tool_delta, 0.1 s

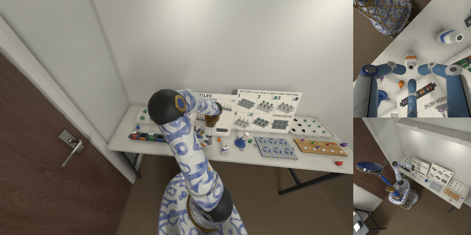R 177 630 408, 0 100 0, -21 0 98, 27, tips 0 -22 132, 18 11 132, -19 11 132. Base. Camera 1509, 0 73 69, 100 0 0

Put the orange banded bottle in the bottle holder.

R500500504500500500499t500500500i500500500m500500500 B500500500
